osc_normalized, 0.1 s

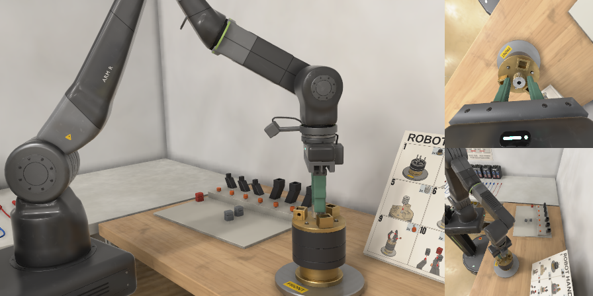R 405 -403 170, 0 1 -100, 79 61 1, 36. Base. Camera -393 -896 466, 72 67 -19, 67 -74 -4

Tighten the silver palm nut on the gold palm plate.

[0.000, -0.003, -0.004, -0.008, -0.010, 0.330, 0.35, 0.000, 0.000, 0.000]
